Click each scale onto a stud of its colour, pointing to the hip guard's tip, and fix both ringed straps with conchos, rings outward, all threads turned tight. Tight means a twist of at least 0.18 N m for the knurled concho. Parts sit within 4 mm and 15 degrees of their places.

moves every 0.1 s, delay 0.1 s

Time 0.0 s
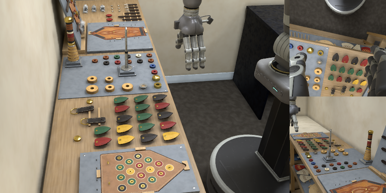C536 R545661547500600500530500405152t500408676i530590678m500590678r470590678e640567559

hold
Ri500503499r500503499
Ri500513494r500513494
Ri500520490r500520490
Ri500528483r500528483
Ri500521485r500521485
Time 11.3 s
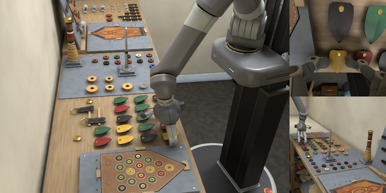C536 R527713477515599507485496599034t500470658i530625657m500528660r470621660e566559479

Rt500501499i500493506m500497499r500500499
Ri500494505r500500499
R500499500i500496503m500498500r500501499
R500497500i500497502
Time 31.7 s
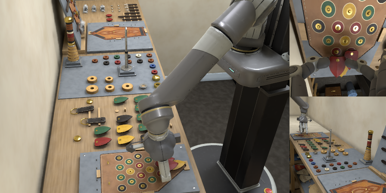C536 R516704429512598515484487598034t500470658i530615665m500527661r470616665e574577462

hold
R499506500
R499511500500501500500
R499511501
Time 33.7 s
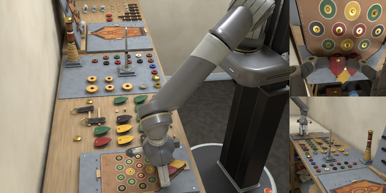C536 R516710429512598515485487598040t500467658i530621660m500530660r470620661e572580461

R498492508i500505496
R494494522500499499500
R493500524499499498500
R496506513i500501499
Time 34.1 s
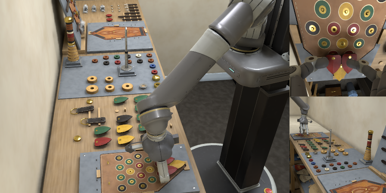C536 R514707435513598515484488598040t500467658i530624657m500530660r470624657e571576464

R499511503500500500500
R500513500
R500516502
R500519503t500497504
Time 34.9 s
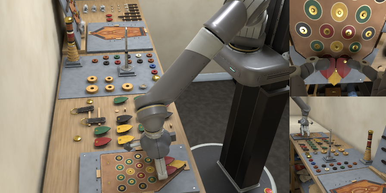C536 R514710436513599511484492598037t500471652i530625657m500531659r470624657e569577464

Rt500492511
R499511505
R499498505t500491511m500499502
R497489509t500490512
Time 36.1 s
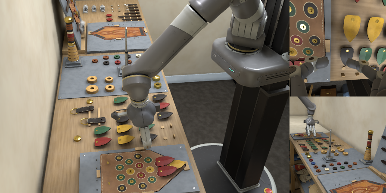C536 R500703470511599512485490598040t500467659i530625657m500530660r470624657e561565476

R479499549499500503500
R480500549499500503500
R480500549499500503500
R479500549499500503500
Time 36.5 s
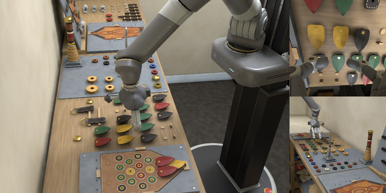C536 R491703491507599510485491598040t500467658i530625657m500530660r470624657e553561486

R479500549499500503500
R479500549500500503500
R479500549500500503500
R480500548499500502500
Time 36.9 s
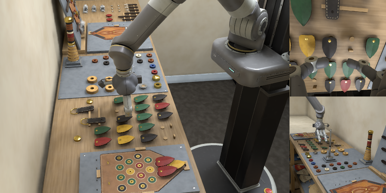C536 R481703513503600509485492599040t500467658i530625657m500530660r470624657e544560496

R480500548499501502500
R481501544499501503500
R485503534499500503500
R491503522
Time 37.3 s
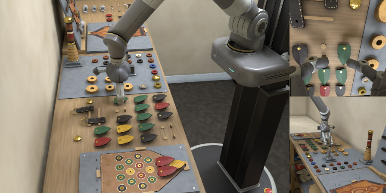C536 R473704532500600507486493599040t500467658i530625657m500530660r470624657e536561507

R496502509
hold
hold
hold
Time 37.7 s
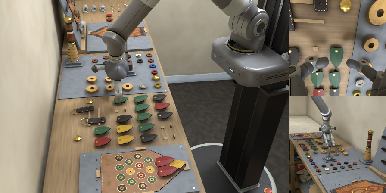C536 R472704534499600507486493599040t500467658i530625657m500530660r470624657e535561508

R501510500500500498500
R500519499501500495500
R500521499
R500516500
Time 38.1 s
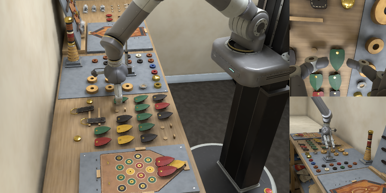C536 R472710534504600508486493599040t500467658i530625657m500530660r470624657e531567507

R501509501
R500505500
R499503499
hold
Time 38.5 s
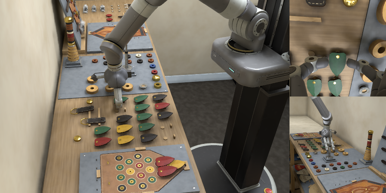C536 R472713534504600508486493599040t500467658i530625657m500530660r470625657e529569507

hold
Rt500508499m500496500
Rm500495500
Rt500507500m500495500
Rt500499500m500499500
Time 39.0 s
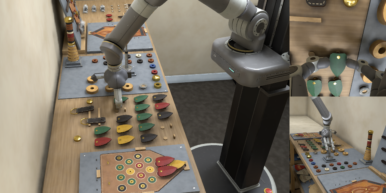C536 R472713534503600508486493599034t500472658i530625657m500529661r470625657e530568507

Rt500499499i500497503m500497498r500497502
R500500501i500496504r500496503
R500499500r500495504
R500497500t500501500m500498500r500495504
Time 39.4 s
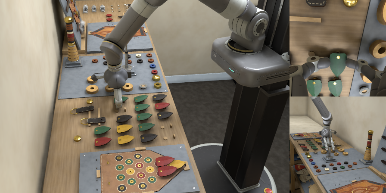C536 R472713534504600508486493599034t500471658i530622659m500528660r470621660e530568507

R501494499i500498501
R502482494r500497503
R505472487i500498502r500498502
R512476471i500496503m500498499
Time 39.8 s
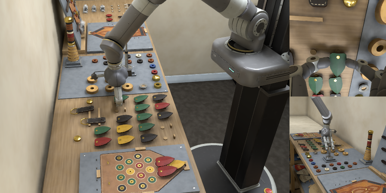C536 R473708532503600508486493599034t500471658i530619661m500528660r470617663e534563506

R518488457r500500499
R520496449i500499500r500500499
R520500448t500502499i500505496r500499500
R520500448
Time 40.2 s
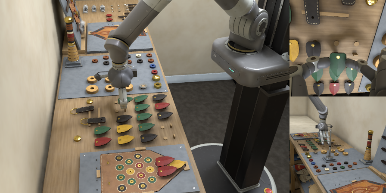C536 R481703513503600508486493599034t500471658i530612668m500528660r470616664e545560495

R521500448
R521500448
R521501449
R520501449
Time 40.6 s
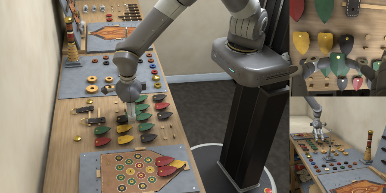C536 R490703490503600508486492599034t500471658i530616665m500528660r470615664e555561485

R520500448500499500500
R521500448
R521500448
R520500449
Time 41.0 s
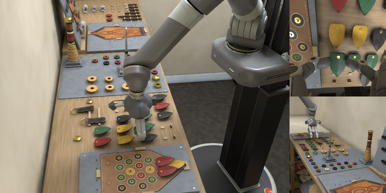C536 R499703467503600509485492599034t500471658i530616665m500528660r470615664e565563476

R519500450
R517503458
R513504470500499499500
R506503484
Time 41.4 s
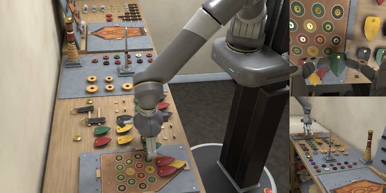C536 R507704448503600509485492599034t500471658i530616665m500528660r470615664e571568469

hold
hold
hold
hold
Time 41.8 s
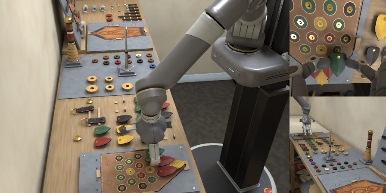C536 R508704445504600509484492598034t500471658i530616665m500528660r470615664e571568469

R500506500498500500500
R500511500
R499511500499501500500
R500509499
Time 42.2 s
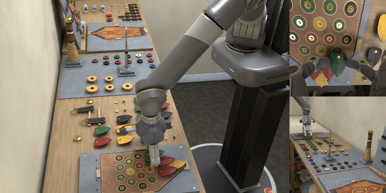C536 R507707445504600507484494599034t500471658i530616665m500528660r470615664e570570468

R501507500
R500504501
hold
hold
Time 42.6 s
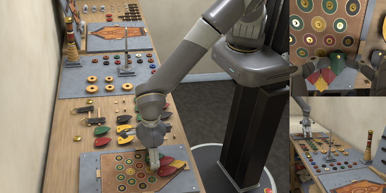C536 R508710445504600507485494599034t500471658i530616665m500528660r470615664e569571468

Rt500501500i500503498
Ri500501499m500499500
Rt500499500i500499500m500501500
R500500500t500498500i500499501m500503500
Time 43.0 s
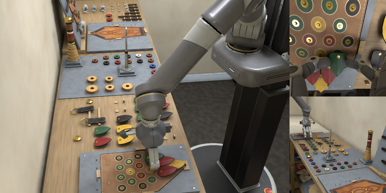C536 R508710445504600507485494599034t500471658i530617664m500528660r470615664e569571468

Rt500497500
Ri500503498r500504498
R500499500i500505496r500506495
R500496500i500506495r500506495
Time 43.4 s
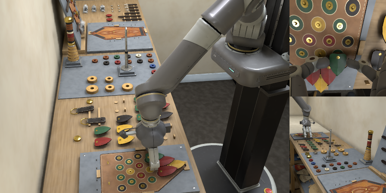C536 R508710445504600507485494599039t500468658i530617663m500531660r470618662e569571468

R499492502t500499500i500506495r500504496
R492493514504500495500r500505496
R485497525508500490500r500505496
R487504519506500492500i500502498r500505496
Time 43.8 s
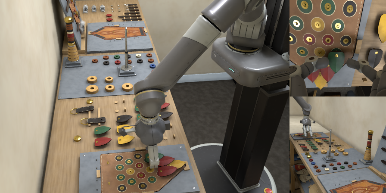C536 R506707449508599511485491598040t500468658i530623659m500531660r470620661e565572469

R495509507r500504496
R501512500i500502498
R502515500i500503497r500503497
R501518502r500504496
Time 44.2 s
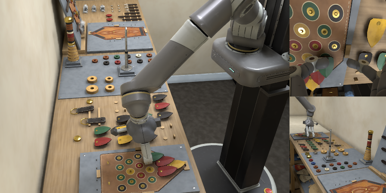C536 R503709451513598513484489598038t500470655i530622659m500531660r470621660e562575468

R501520503t500496505
Rt500495507
Rt500493510r500505496
R500516506t500492511
